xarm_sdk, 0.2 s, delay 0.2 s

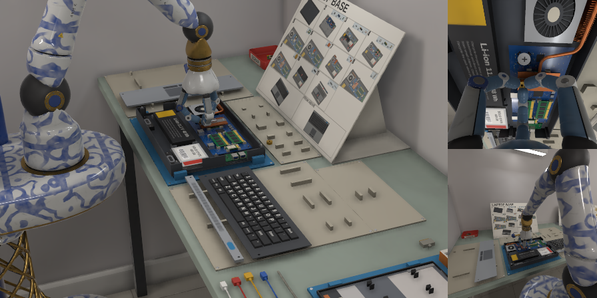R 436 19 20, 0 0 -100, 88 -48 0, 9, tips 0 -13 132, 11 6 131, -10 7 133. Base. Camera -69 -1615 832, 29 84 -46, 94 -34 -3
arm.set_servo_cartesian([435.7, 18.8, 20.0, -179.8, 0.1, 61.5])
arm.set_gripper_position(54)
arm.move_thumb(0.0, -12.7, 131.9)
arm.move_index(11.0, 5.8, 131.5)
arm.move_middle(-10.3, 7.1, 132.5)
base.move(0.0, 0.0, 0.0)

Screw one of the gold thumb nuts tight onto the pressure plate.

arm.set_servo_cartesian([434.7, 18.4, 19.7, -180.2, 0.4, 8.3])
arm.set_gripper_position(0)
arm.move_thumb(0.0, -3.7, 125.9)
arm.move_index(-1.0, 0.8, 124.5)
arm.move_middle(1.7, -2.9, 121.5)
base.move(0.0, 0.1, 0.0)
